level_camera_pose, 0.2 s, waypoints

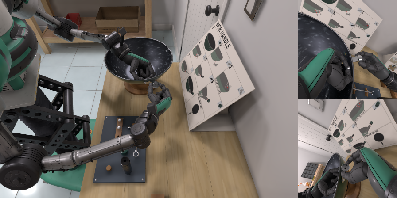R 22 491 456, -26 0 97, 94 24 25, 11, tips 16 29 124, 16 64 126, 7 45 63, -10 43 56, -22 42 51. L -20 508 490, 19 43 -88, -91 -27 -32, 0, tips 18 -35 106, 19 -56 108, 7 -45 65, -10 -42 58, -22 -42 52. Base. Camera 646, -1 78 62, 100 1 0
R505623364474500597594524525011t500500500i500500500m500500500r500500500l500500500 L495627373519543412409473468000t500500500i500500500m500500500r500500500l500500500 B500500500

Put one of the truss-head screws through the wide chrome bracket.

R505623364474500597594524525000t504537483i507464481l501499501 L495627372519543412409473468001l501501501
